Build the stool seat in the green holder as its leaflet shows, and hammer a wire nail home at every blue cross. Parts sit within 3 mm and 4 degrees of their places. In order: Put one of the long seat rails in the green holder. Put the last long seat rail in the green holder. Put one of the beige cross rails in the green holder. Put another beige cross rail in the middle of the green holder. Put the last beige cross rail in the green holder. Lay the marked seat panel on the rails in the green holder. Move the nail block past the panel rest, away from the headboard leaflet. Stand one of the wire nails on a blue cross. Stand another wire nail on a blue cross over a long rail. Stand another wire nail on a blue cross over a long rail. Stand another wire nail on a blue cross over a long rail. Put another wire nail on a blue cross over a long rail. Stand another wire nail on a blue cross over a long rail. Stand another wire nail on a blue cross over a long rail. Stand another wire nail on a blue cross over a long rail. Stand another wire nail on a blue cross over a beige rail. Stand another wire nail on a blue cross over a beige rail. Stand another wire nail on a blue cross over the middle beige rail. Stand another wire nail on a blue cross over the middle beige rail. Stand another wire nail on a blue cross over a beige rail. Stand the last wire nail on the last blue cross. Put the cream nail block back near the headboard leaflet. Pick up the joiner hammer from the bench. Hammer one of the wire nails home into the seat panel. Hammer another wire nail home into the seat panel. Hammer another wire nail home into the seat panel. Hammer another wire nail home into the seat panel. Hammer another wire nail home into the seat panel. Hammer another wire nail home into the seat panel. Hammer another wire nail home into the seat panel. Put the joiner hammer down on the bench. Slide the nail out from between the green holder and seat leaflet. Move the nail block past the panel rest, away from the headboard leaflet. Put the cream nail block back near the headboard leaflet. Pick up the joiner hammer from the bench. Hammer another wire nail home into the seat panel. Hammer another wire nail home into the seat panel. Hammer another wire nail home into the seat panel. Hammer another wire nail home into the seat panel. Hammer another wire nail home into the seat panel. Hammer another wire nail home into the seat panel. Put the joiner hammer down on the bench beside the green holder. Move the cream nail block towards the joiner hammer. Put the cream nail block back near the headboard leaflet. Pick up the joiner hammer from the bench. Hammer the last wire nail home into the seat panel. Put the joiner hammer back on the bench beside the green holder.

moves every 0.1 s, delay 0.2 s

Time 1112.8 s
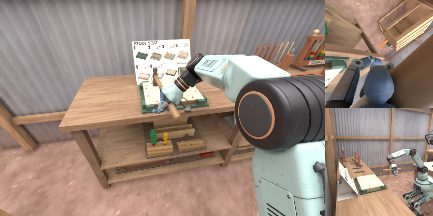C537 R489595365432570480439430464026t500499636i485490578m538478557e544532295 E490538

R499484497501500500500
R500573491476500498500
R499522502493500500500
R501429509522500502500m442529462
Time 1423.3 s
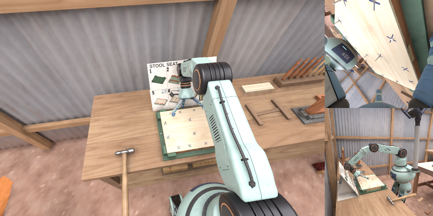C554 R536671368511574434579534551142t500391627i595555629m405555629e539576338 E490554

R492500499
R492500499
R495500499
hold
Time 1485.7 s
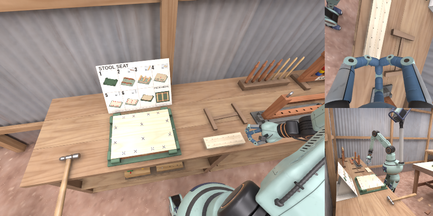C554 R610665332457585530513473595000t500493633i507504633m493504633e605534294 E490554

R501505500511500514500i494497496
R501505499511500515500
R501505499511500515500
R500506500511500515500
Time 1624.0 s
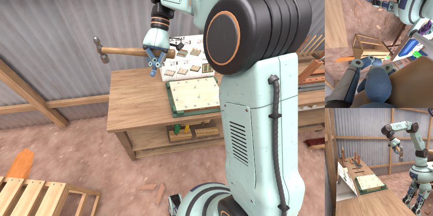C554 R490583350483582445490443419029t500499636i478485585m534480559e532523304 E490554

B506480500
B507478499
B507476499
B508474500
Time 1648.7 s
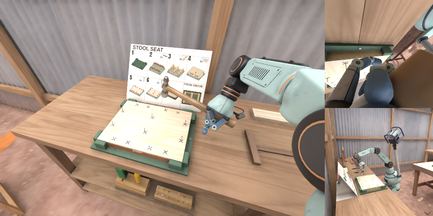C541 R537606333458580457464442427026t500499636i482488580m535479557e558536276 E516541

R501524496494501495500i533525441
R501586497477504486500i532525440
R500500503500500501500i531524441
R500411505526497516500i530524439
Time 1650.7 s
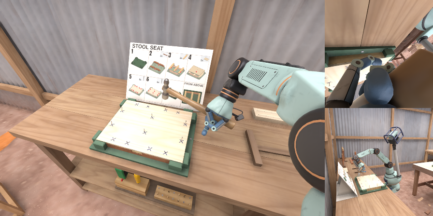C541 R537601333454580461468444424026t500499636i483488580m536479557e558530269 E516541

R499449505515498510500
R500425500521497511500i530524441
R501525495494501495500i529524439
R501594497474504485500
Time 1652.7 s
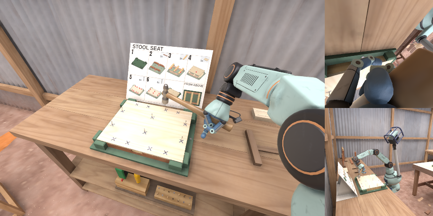C541 R537603334456579457466441427026t500499636i483488580m536479557e558536276 E516541

R504595490473502484500
R501549498487501493500
R498430508521498514500
R498444501514498508500m445525461
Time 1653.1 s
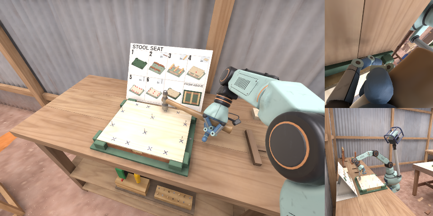C541 R538608332460575447464434433026t500499636i483489579m536479558e558541281 E516541

R502551493485501490500
R502579496478502486500
R499476504507499505500
R498419504522498513500
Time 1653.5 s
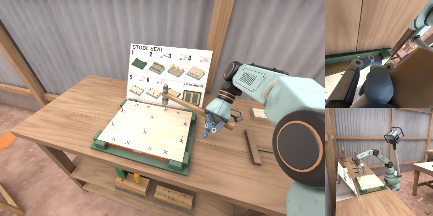C541 R538609332460574447465434434026t500499636i483489579m536479558e558539278 E516541

R500501498499500498500
R504588493475503484500
R500526501492501496500
R497416507524498515500
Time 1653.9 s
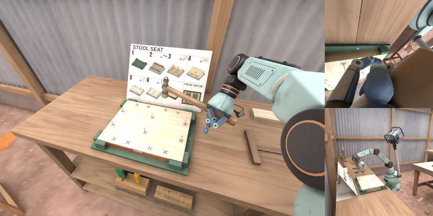C541 R538597334455578456471441425026t500499636i484489580m536479557e558536277 E516541

R498460500509499504500
R503573492479502485500
R502565498481502489500
R498448506515498510500
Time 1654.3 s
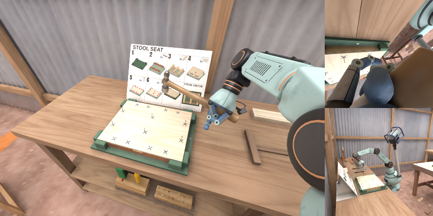C541 R538599334456578455469440427026t500499636i484489579m537479557e558534275 E516541

R498429502518498510500
R501526495492500494500
R504587495476502485500
R500502503499500500500
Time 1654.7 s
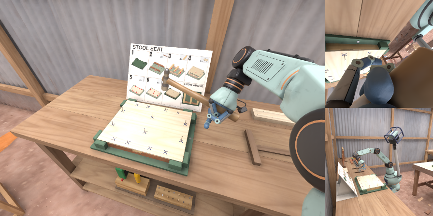C541 R537593334454578458472443423026t500499636i484489579m537479558e558533275 E516541

R498414506524499514500
R498479499504500502500
R504584492476502485500
R502546500487501493500
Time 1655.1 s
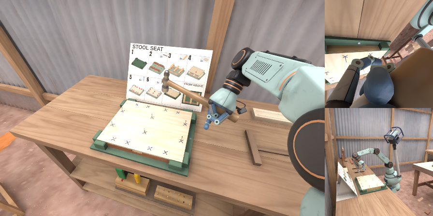C541 R537590335452579461473444422026t500499636i484489579m537479558e558534275 E516541

R497428507521498513500m445526460
R497442500514498507500
R502551493485501489500
R503579497478502487500
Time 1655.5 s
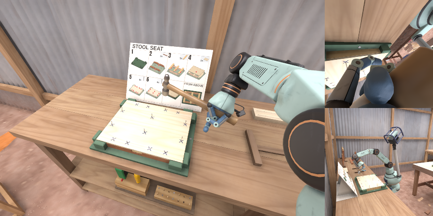C541 R537591334452578460473444422026t500499636i484489579m537478558e558535276 E516541

R499475505507499506500
R499419503522498513500
R500502497499500498500
R504589493476503484500
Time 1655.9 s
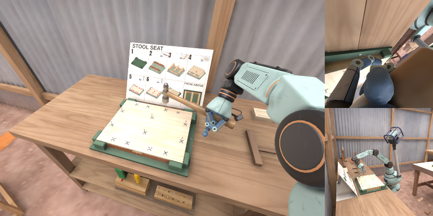C541 R537595334454577456472440425026t500499636i484489579m537478557e558538278 E516541

R501526501493501496500
R498416507524498515500
R497459500509499505500
R503572493479502486500
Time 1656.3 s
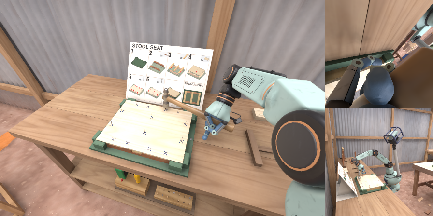C541 R538601333455576453469438428026t500499636i484489579m537478557e558539278 E516541

R502565498482502489500
R498449506514498510500
R498429502518498510500
R501527495492501494500
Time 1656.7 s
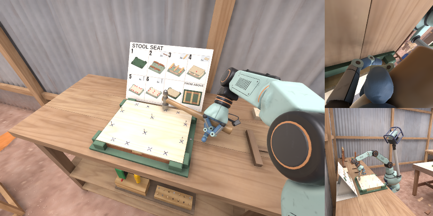C541 R538606332457575450467435431026t500499636i484489580m537478557e558541279 E516541

R503586494476503485500
R500501503500500501500
R499414506525498515500
R499479499505499501500
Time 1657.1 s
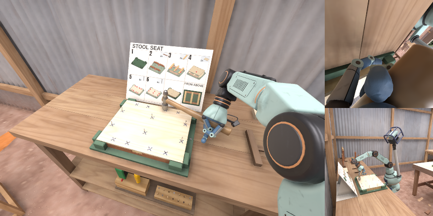C541 R537610332459574447466434433026t500499636i484489579m537478558e557542280 E516541

R504585492476502484500
R501547500486501493500
R497428507520498514500
R497442500514498507500
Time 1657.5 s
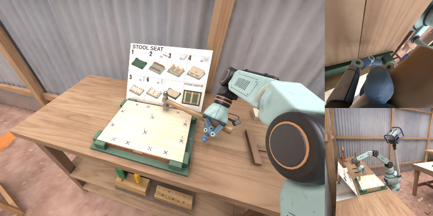C541 R538611332459574446466433434026t500499636i484490578m537478559e558541280 E516541

R502552493485501489500
R503579497478502487500
R499476504507499505500
R499418503523498513500
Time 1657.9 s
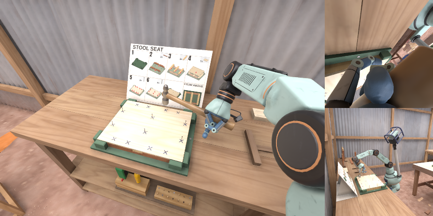C541 R538609332460574446465433434026t500499636i484489579m537478558e558539278 E516541

R500500497500500498500
R504593493474503483500
R502552501485502492500
R500464506510500507500
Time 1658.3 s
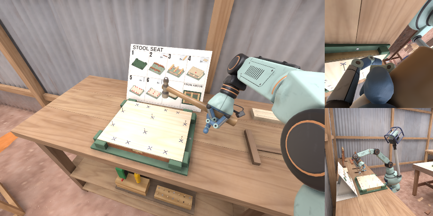C541 R538604333459576450467437430026t500499636i484489579m537478557e558536277 E516541

R498459503508499505500
R499487503502500501500m445527460
R501505502
R501505500499500499500
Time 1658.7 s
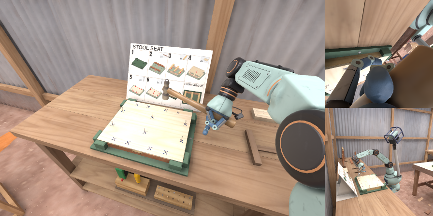C541 R538600334455576453469438428026t500499636i484489579m537478558e558538278 E516541

R500502499500500500500
hold
hold
hold
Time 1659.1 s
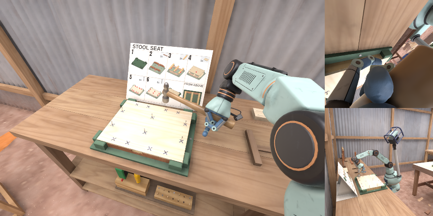C541 R538602334457576450467436431026t500499636i484489579m537478558e558540279 E516541

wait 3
R498461501509498508500
R496440501511496510500
R499510495494499498500
R502599490472503483500
R501546498487501493500
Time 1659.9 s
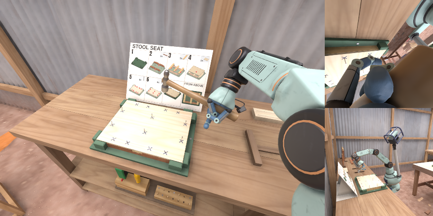C541 R537592334454576454472438426026t500499636i484489579m537478558e558536276 E516541

R499428507521498514500
R498444501512498506500
R501553493484501488500
R502578496478502486500
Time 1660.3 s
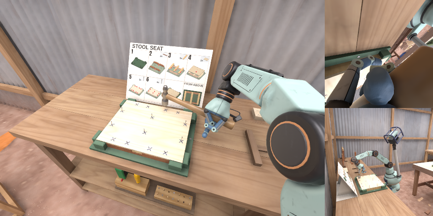C541 R537595333454574451472435429026t500499636i485489579m537478557e558538278 E516541

R499474504507499505500
R499421503519498511500i529522442
R500501498497500497500
R503587493475502484500
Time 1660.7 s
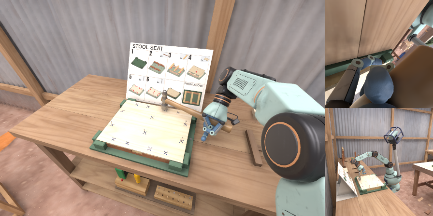C541 R537602332457573447469433432026t500499636i485489579m538478557e558541279 E516541

R500523501493500496500
R498418507523499514500
R497460500507499503500
R503573492477501485500
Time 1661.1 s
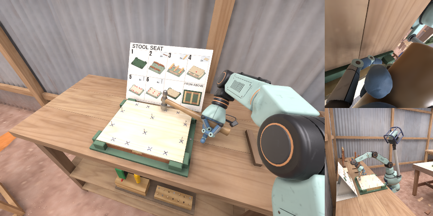C541 R537606332458572445468431435026t500499636i484490579m538478558e558542281 E516541

R502563498481501489500
R498448506515499510500
R498430501516499508500i529522442
R501526495491500493500
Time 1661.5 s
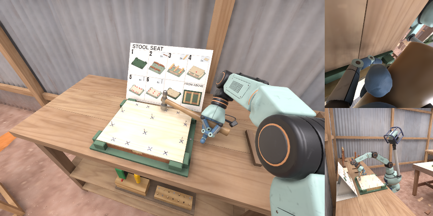C541 R537609332459571443467430437026t500499636i484490579m538478559e557544282 E516541

R503585495476502485500
R500501503499500500500
R499416505522499513500
R498481499502499500500i529523441
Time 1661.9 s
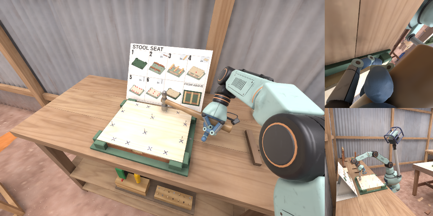C541 R537610331461570441466429438026t500499636i484490578m538478560e557546283 E516541

R503583492476502484500
R501547499487501492500
R499428508520498513500
R498443501512499506500
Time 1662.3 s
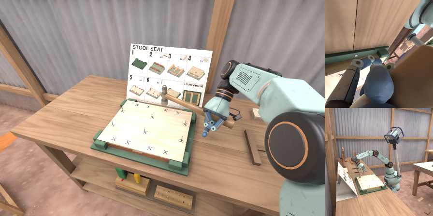C541 R537609332461571441465430438026t500499636i484490578m538478559e557545284 E516541

R502553493484501488500
R502578496477502486500
R499475504506499506500
R500422503520499512500i529523442
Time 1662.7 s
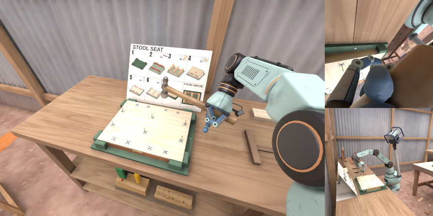C541 R537603333460573445467432434026t500499636i484490579m538478558e557542282 E516541

R500502497498500497500
R503588493475502483500
R500525501492501496500
R499418507522499514500
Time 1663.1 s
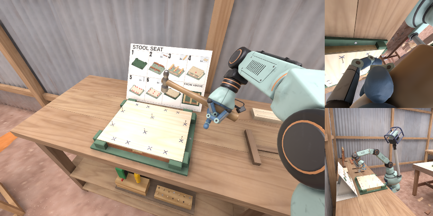C541 R537597334457575450470435430026t500499636i485489579m538478558e558540280 E516541

R498461500507499503500
R502573492478501485500
R501564497482501489500
R499449506515498510500
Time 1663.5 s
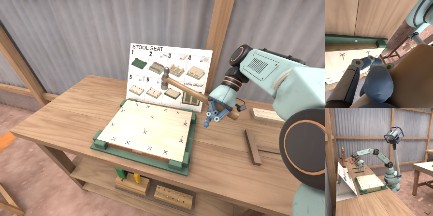C541 R537593334455576452472437427026t500499636i485489579m538478558e558538279 E516541

R499431501516499509500
R501527495491501493500
R502586495475502484500
R499501503499500500500
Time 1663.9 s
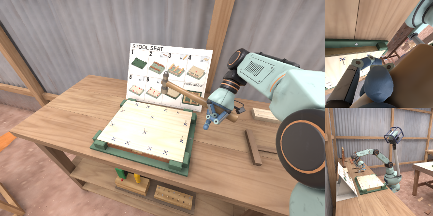C541 R537591334454576453473438426026t500499636i485489579m538478558e558537278 E516541

R499417505523499513500
R499480498503499501500
R503585492475502484500
R501547500486501492500
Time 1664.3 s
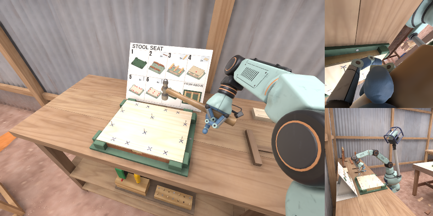C541 R537598333456574450471435430026t500499636i485489579m538478558e558537276 E516541

R498430507520498513500
R498444501512498506500
R502553493483501488500
R502578496477502486500
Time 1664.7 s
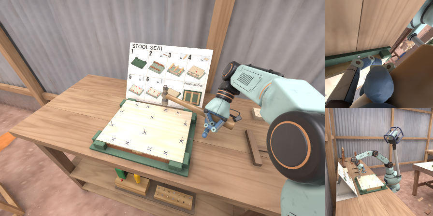C541 R537596333454574451472436429027t500499636i485489579m538478558e558538278 E516541

R499474504507499505500
R499422503520499511500
R500501498498500497500
R503592493474503483500
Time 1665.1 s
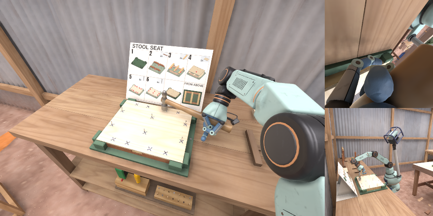C541 R537602332457573446469433433027t500499636i485489579m538478558e558541280 E516541

R501548501486502493500
R501462506510500506500
R499459503506499503500
R499485502
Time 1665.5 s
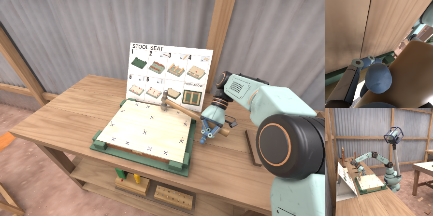C541 R537609332458572444467431436027t500499636i485489579m538478559e558544282 E516541

R500503501498500499500
R501505500498500499500
hold
R501500500501500501500
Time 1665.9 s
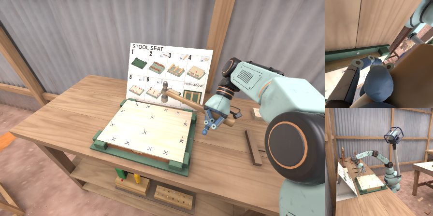C541 R537600334457573447469433433026t500499636i485489579m538478558e558542281 E516541

hold
hold
R500499501i529523442
hold
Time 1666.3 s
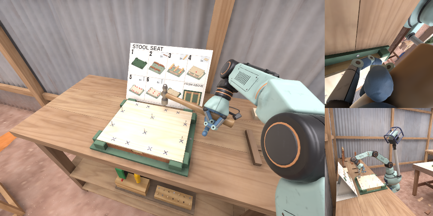C541 R537601333459572444467431435026t500499636i485489579m538478559e557544282 E516541

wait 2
R498463502511500506500
R497444502515499508500
R500513495496500497500
R503599491473503483500
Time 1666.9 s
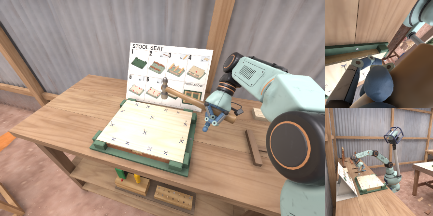C541 R536591334456575450470435430026t500499636i485489579m538478559e557541280 E516541

R501548499488501493500
R499429507521498513500
R497446500511498505500
R501553492483501487500
